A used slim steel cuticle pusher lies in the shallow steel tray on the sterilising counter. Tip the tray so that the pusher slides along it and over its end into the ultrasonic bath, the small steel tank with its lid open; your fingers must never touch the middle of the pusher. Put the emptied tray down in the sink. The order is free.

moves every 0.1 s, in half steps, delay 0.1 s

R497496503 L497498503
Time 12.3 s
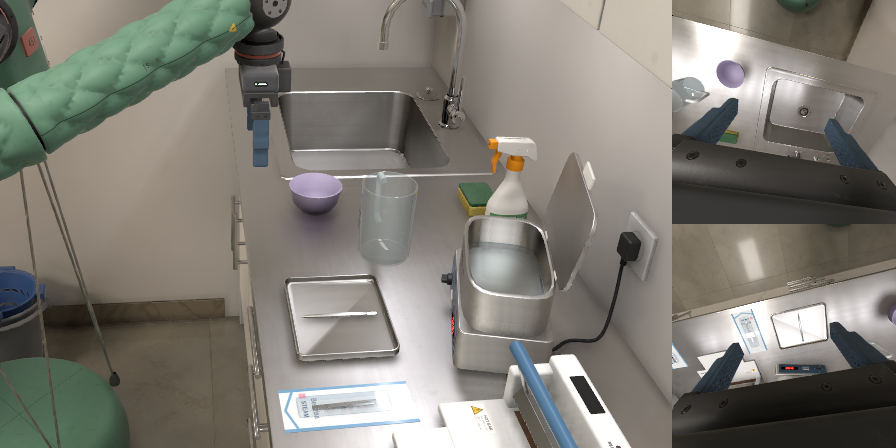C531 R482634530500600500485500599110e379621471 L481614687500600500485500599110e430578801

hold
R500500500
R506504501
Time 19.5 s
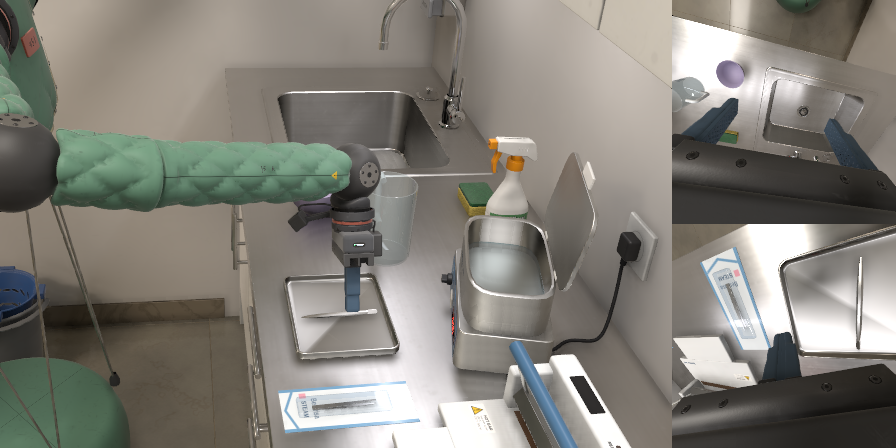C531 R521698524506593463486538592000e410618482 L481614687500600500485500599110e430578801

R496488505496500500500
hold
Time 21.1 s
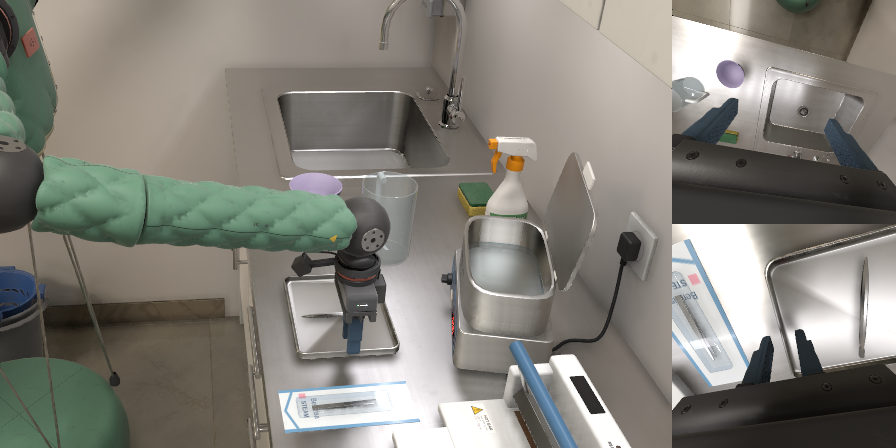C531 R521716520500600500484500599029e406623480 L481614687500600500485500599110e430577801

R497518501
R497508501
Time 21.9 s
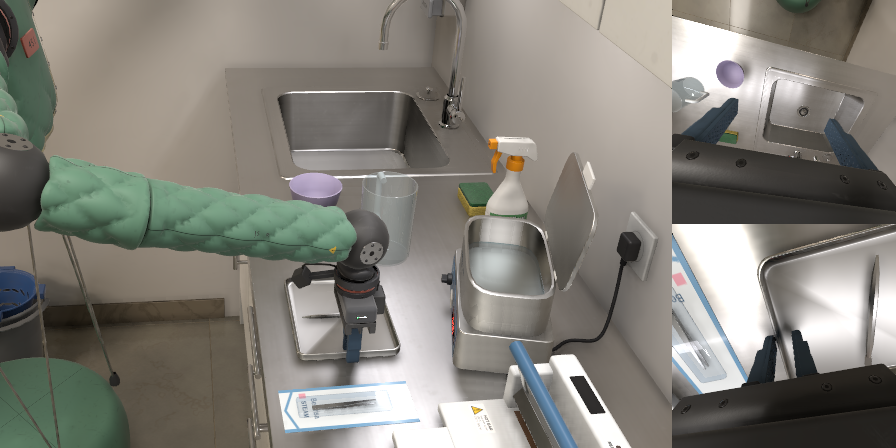C531 R521720520500600501485499599010e407624480 L481614687500600500485500599110e430578801

hold
hold
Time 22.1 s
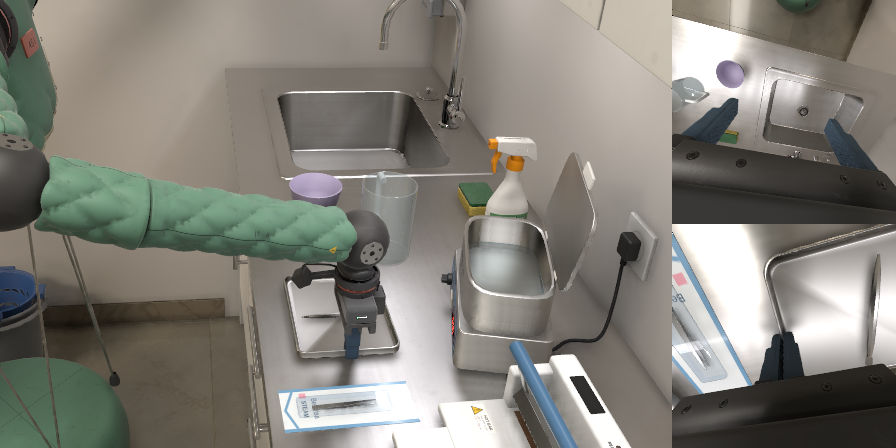C531 R521720520500600500485500599002e407624480 L481614687500600500485500599110e430578801

hold
hold
R495504502
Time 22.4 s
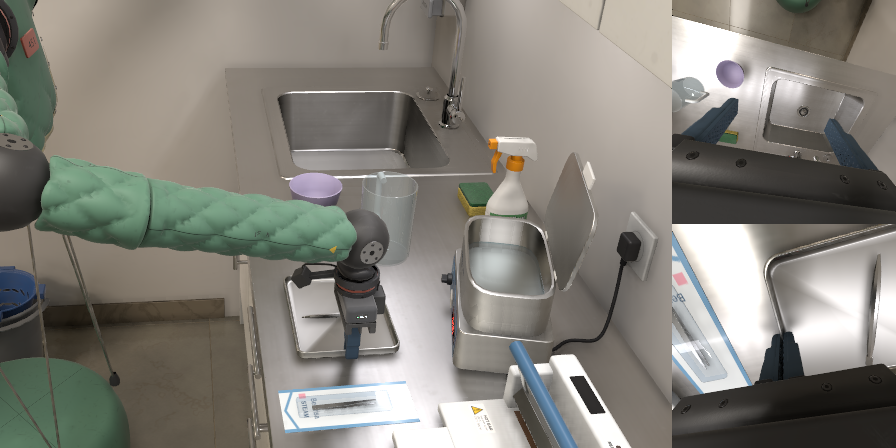C531 R521720520500600500485500599002e407624480 L481614687500600500485500599110e430578801

R495498502497500501500
R497482503491500500500
R496464505484500497500
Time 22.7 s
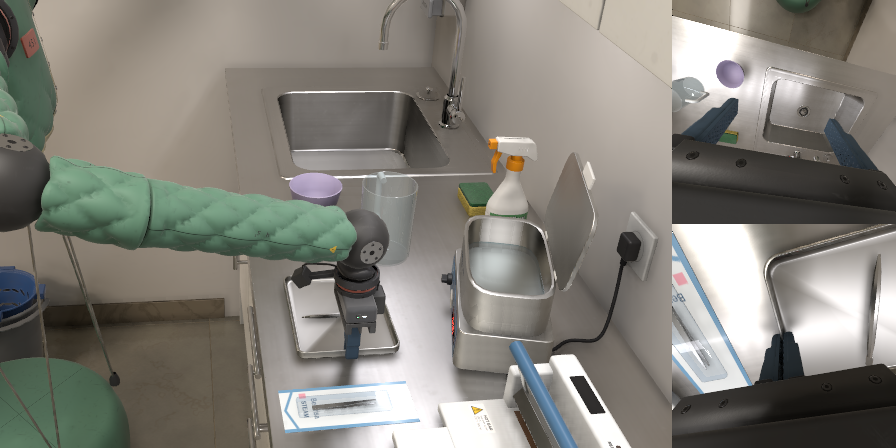C531 R521720520500600499485501599003e407624480 L481615687500600500485500599110e430578801

R493444510474500495500
R492434512469500495500
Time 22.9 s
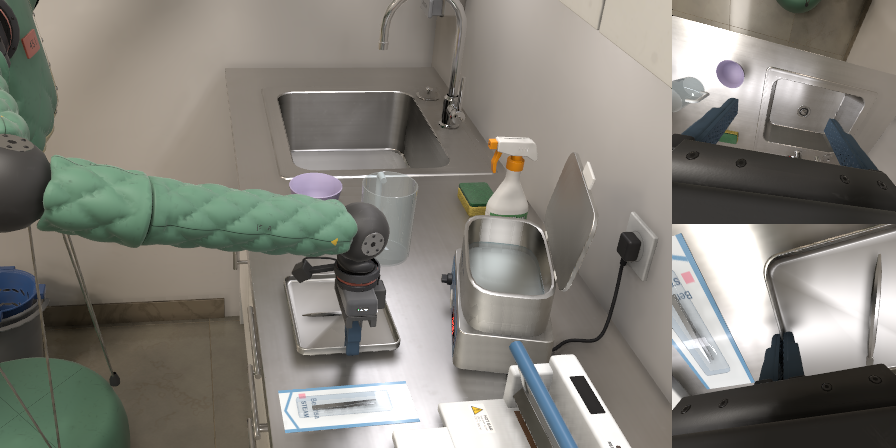C531 R521717520501600494485506599003e406624480 L481615686500600500485500599110e430578801

R495428517468500494500
R496426520465500495500e537470521
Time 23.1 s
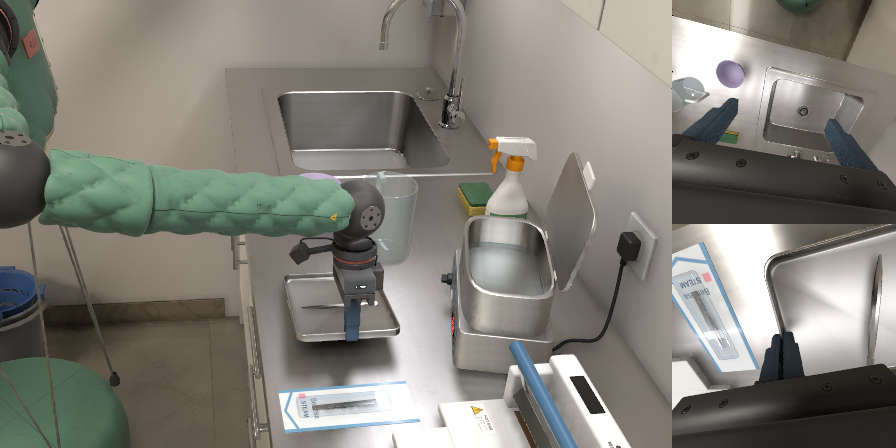C531 R521708522503598479485521597002e407621481 L481614687500600500485500599110e430578801

R496422524463500495500
R496416529465500495500
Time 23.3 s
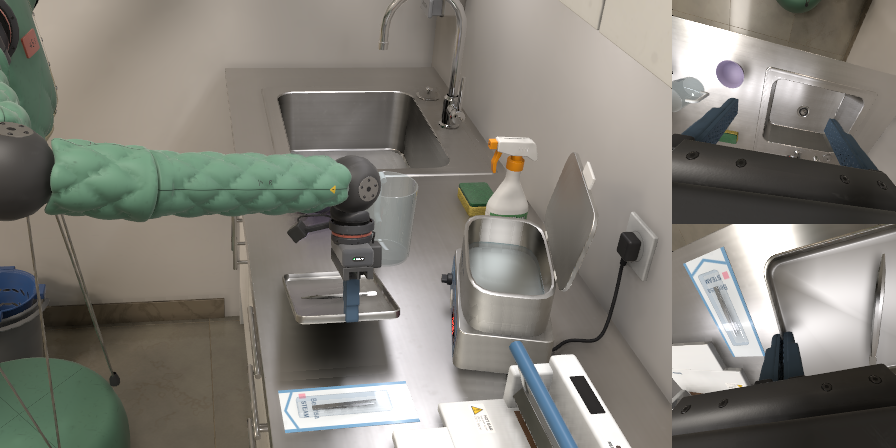C531 R520701524505594466485535593002e410618482 L481614687500600500485500599110e430578801

R493418530469500495500
R492426527476500496500
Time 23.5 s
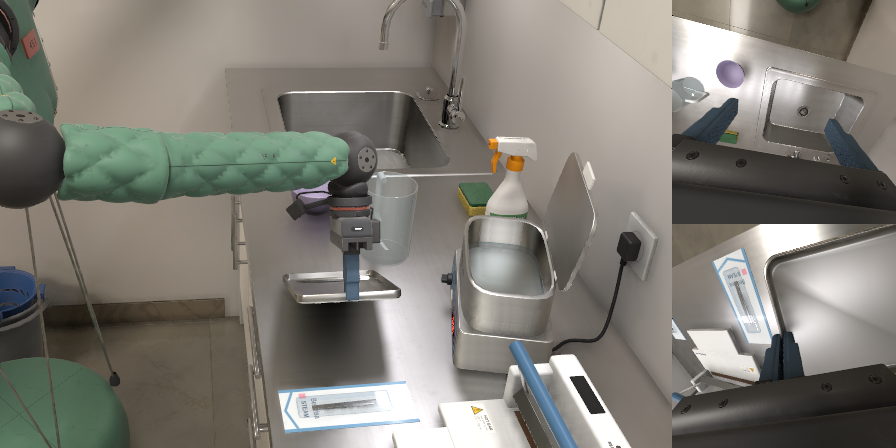C531 R520692527507588454486547587002e412615484 L481614687500600500485500599110e430578801

R493442521481500498500
R494462513489502500500
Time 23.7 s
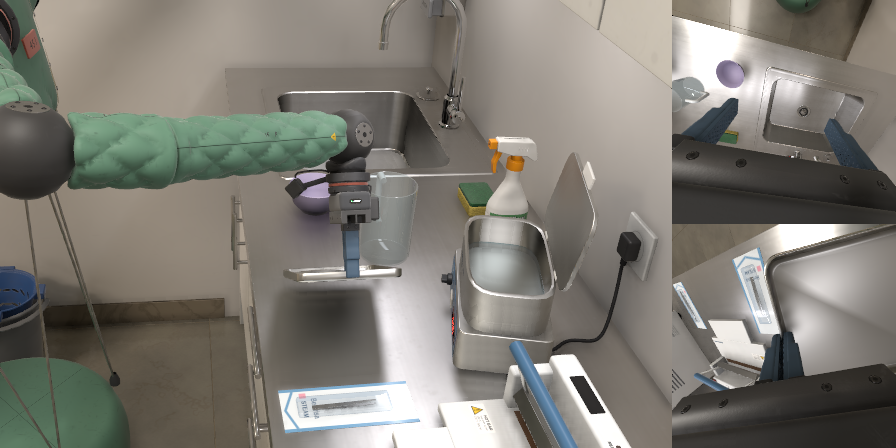C531 R520685529509584446487555583002e414613485 L481614687500600500485500599110e430578801

R497480507
R498492504500500500500
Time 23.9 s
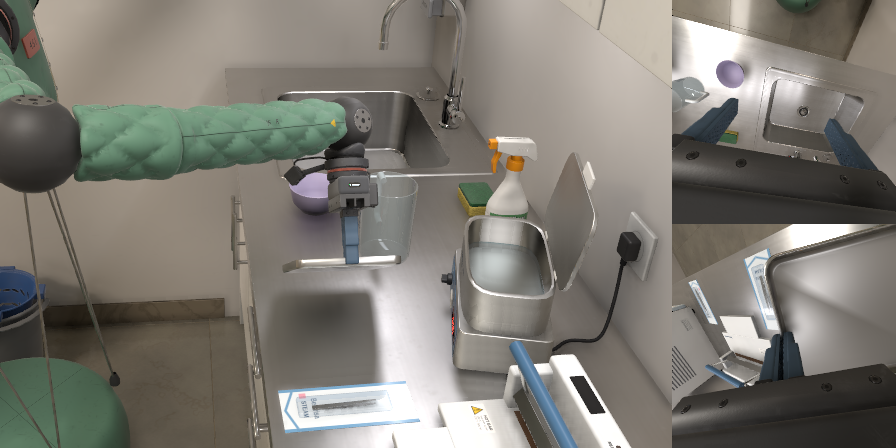C531 R519682530508582443488558581002e415613486 L481614687500600500485500599110e430578801

L497498501
hold
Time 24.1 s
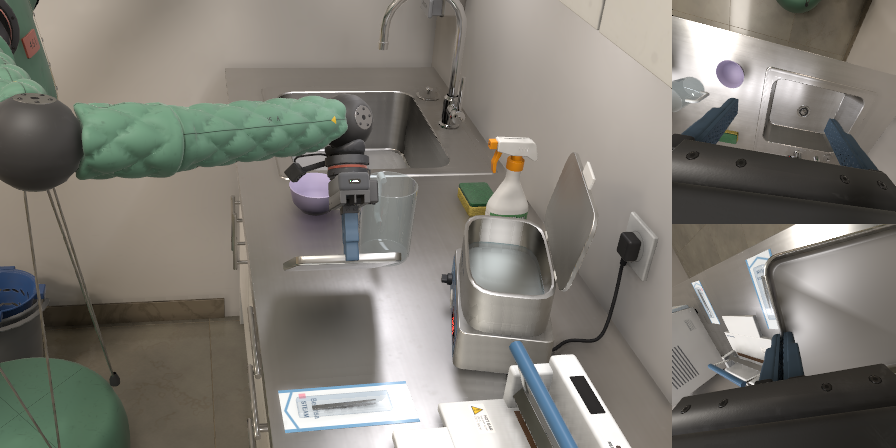C531 R520682530508582443488558581002e415613486 L481614687500600500485500599110e430578801

R497494503
R501488498498496499500e512490508
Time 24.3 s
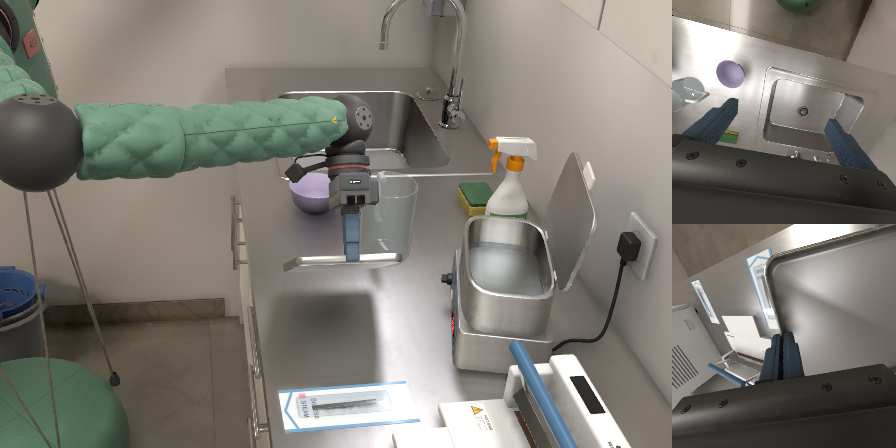C531 R520682530508582443488558581002e415613486 L481614687500600500485500599110e430578801

R510478493495492498500
R524464486491488496500
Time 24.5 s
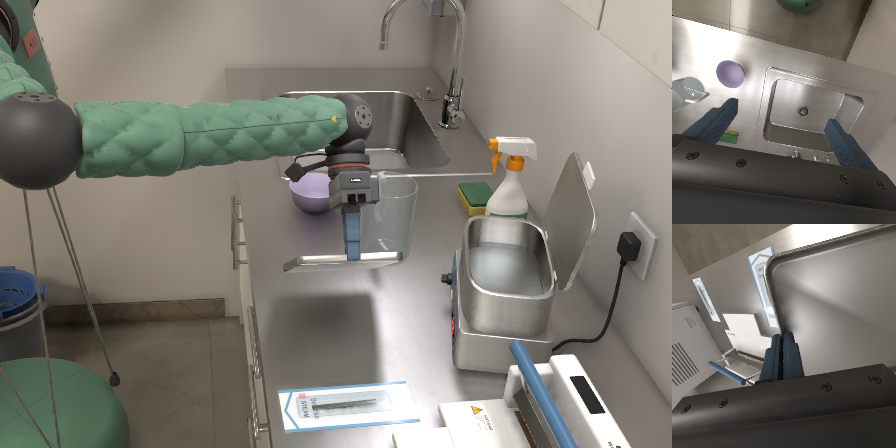C531 R520680530510581442486559580002e415612486 L481614687500600500485500599110e430578801

R535452481485482495500
R544434480481478494500
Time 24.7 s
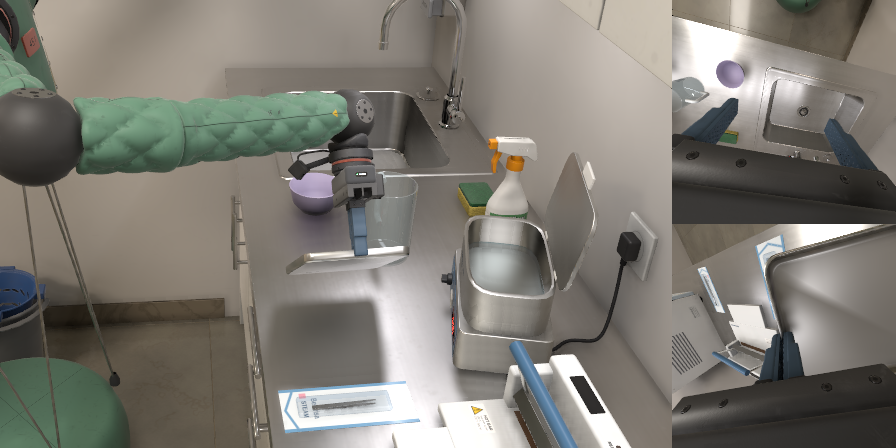C531 R524677528514578439483563576002e415611486 L481614687500600500485500599110e430578801

R550420481477474492500e516476514
R551416488478472490500e514474513
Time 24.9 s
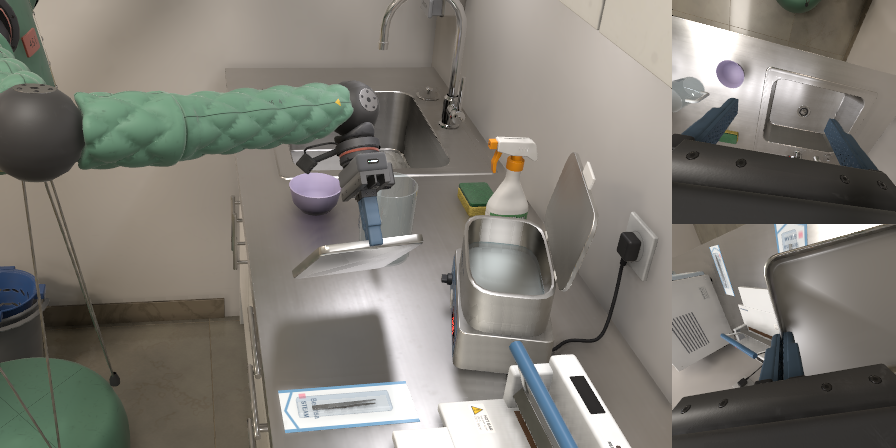C531 R531667524524571434476571567002e416608487 L481614687500600500485500599110e430578801

R550412496479470488500e514476513
R550410500481470489500
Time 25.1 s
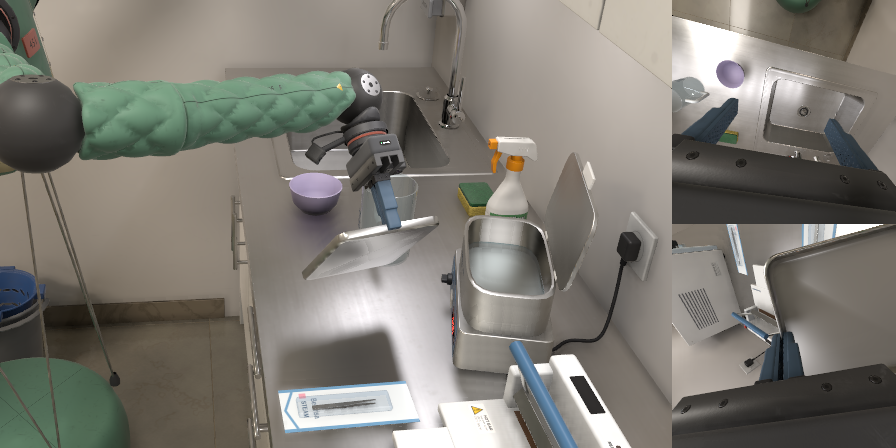C531 R537658524534564431473577558002e416606487 L481614687500600500485500599110e430578801

R553410504481470489500
R553414508482470487500
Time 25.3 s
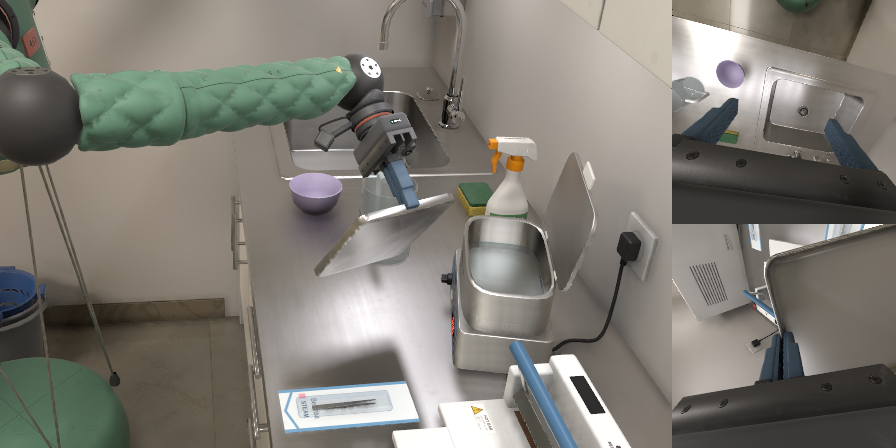C531 R543649524544557431469582549002e415604487 L481614687500600500485500599110e430578801

R554418511482470486500e512480512
R555422514483470484500e512480512
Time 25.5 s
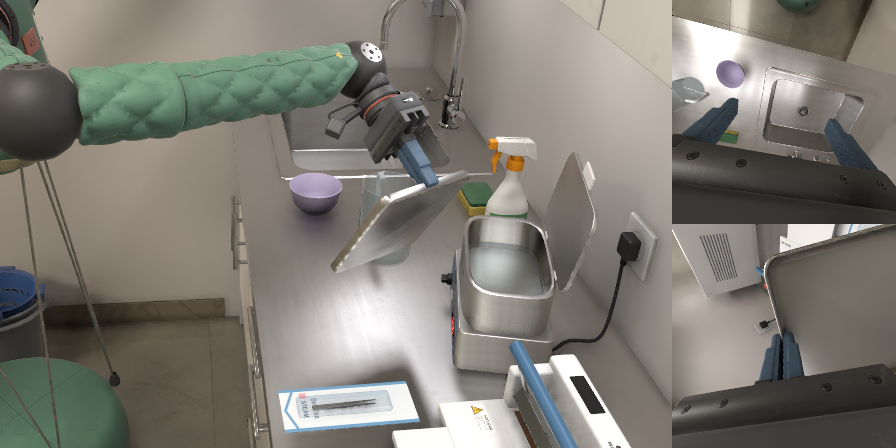C531 R547642524552552433469585541002e415603487 L481614687500600500485500599110e430578801

R556428516485470485500e513488510
R558436517485470485500e517490512
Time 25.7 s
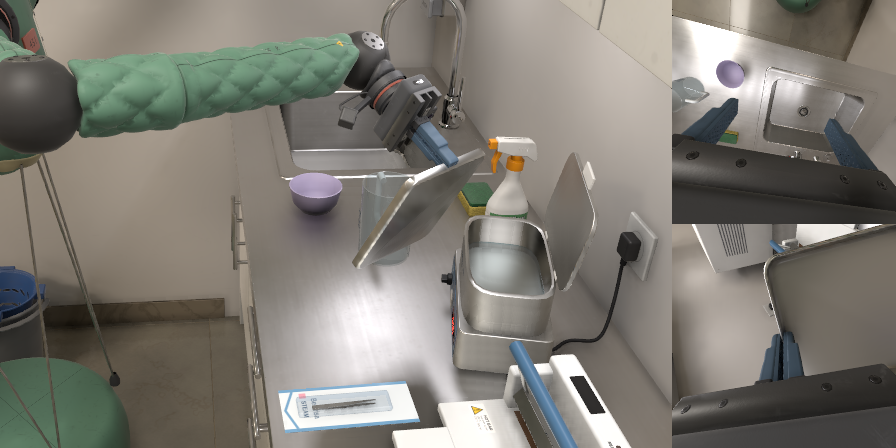C531 R556632526565543437470590530002e415601488 L481614687500600500485500599110e430578801

R560444518488468484500e518494513
R565454522488468484500e520496513
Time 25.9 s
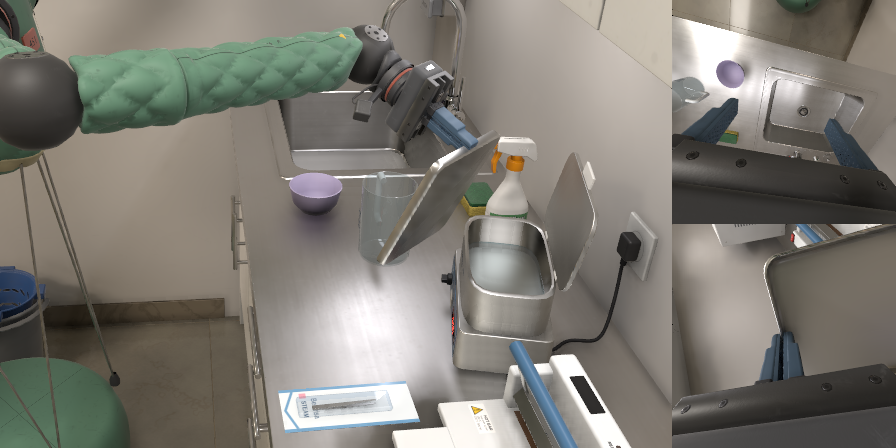C531 R563627528574535443473594522002e416600488 L481614687500600500485500599110e430578801

R563466526489468484500e524498515
R565474531490466483500e528502517
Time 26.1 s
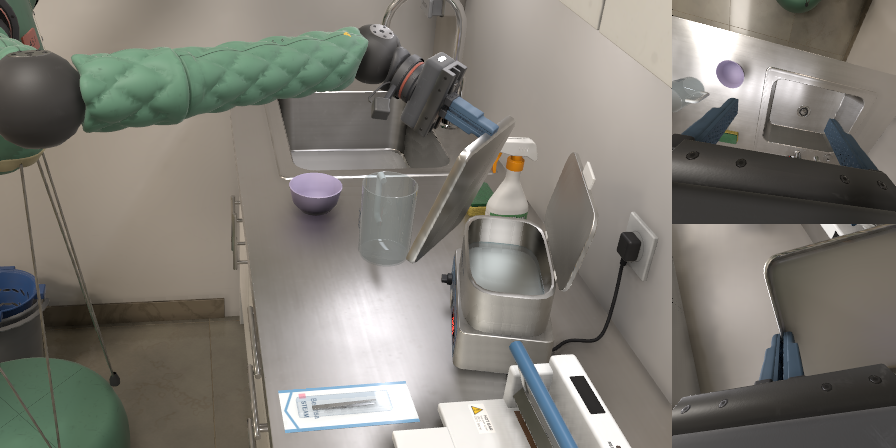C531 R568624529581530449475595517002e416600489 L481614687500600500485500599110e430578801

R562482532493466482500e528504517
R558492532493468482500
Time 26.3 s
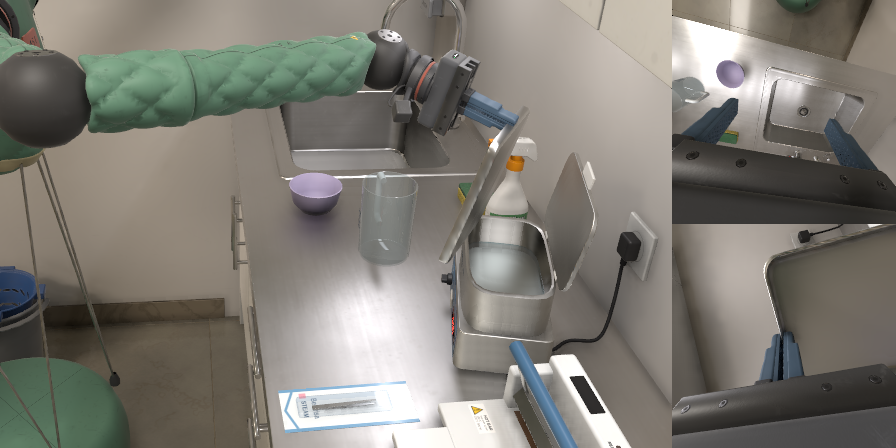C531 R578621533590521461481598509002e419600490 L481615687500600500485500599110e430578801

R553496532493468482500
R543498530496470481500
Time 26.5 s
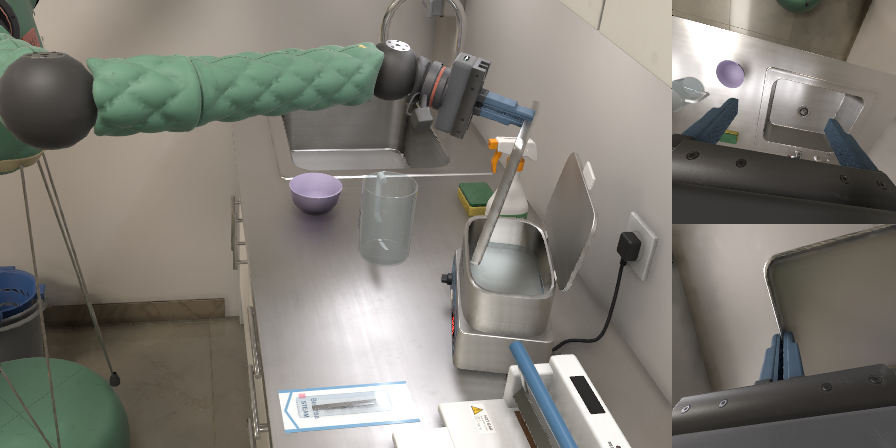C531 R584621537595513472487599504002e421602491 L481614687500600500485500599110e430578801

R529498528496474479500
R505500524495482476500
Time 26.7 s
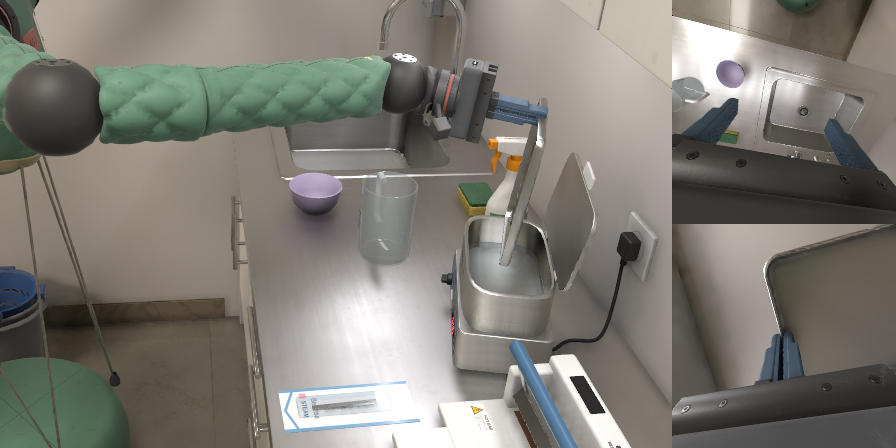C531 R588621539597508479493600503002e421603491 L481614687500600500485500599110e430578801

R481500518496488474500
R461500513496494474500
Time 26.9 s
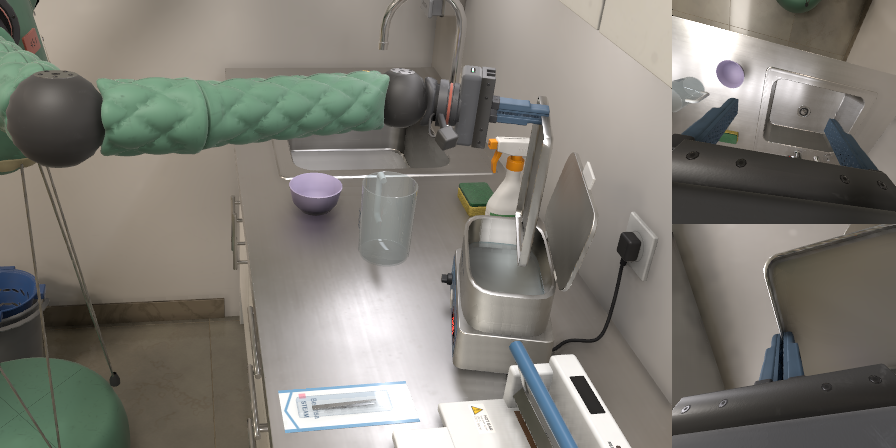C531 R588621541599498485502600501002e421607490 L481614687500600500485500599110e430578801

R449498510495498472500e491534490
R444502508496500470500e494528493
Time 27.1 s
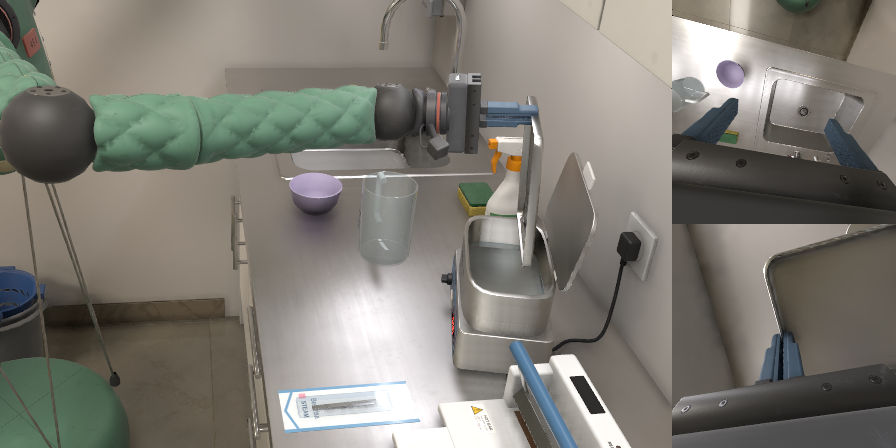C531 R582622542598485486514599499002e418613487 L481614687500600500485500599110e430578801

R446504509497500472500
R448508510497500472500
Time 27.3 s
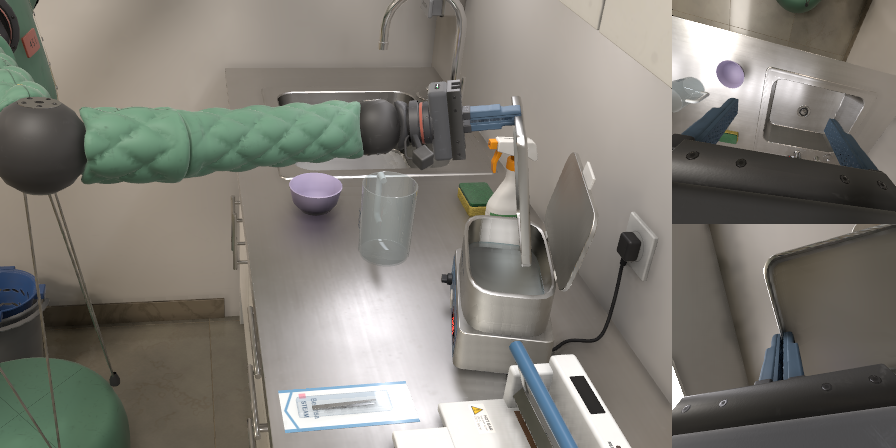C531 R576623543596475487524597497002e415615485 L481614687500600500485500599110e430578801

R448510510495500472500
R452510509496500474500
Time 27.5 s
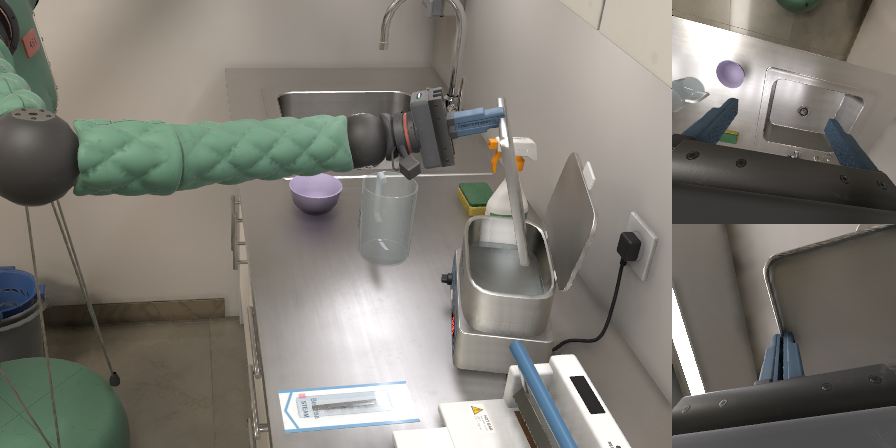C531 R571624544593465487534594496002e414619484 L481614687500600500485500599110e430578801

R457508507497500477500
R471504507498500484500
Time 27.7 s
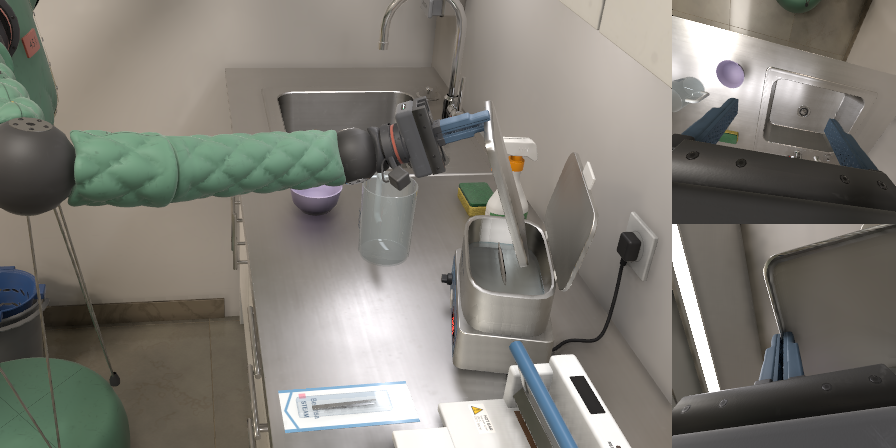C531 R566626545590457488542591495002e413621483 L481614687500600500485500599110e430578801

R481502504499500488500
R489498504
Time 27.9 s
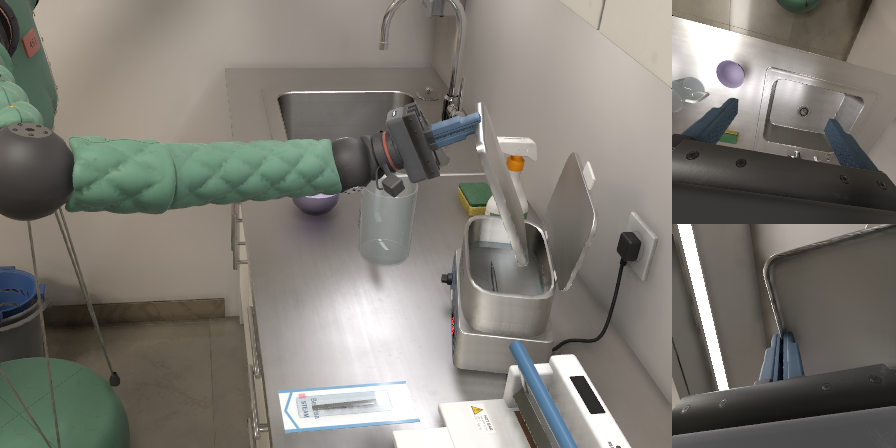C531 R565626545588455488545589495002e412621483 L481614687500600500485500599110e430578801

hold
hold
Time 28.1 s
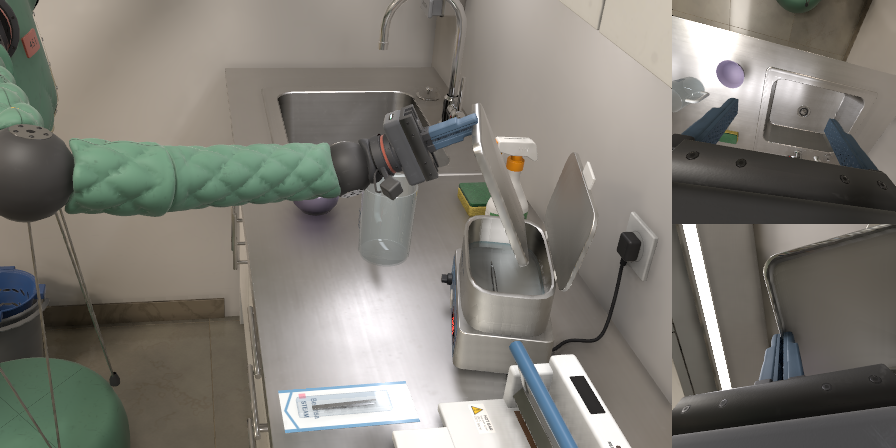C531 R564627545588453488547588494002e412622483 L481614687500600500485500599110e430578801

hold
R499492513499500502500
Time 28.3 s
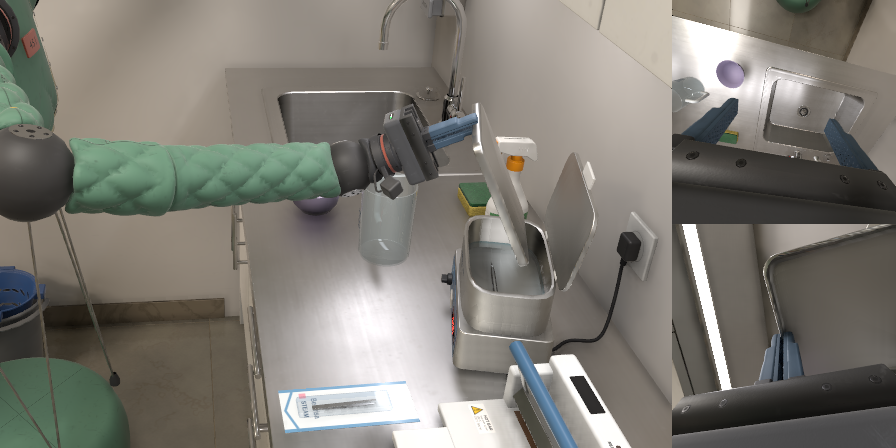C531 R564627545588453488546588494002e412622483 L481614687500600500485500599110e430578801

R502490529499500508500
R507486553501500518500e531482518
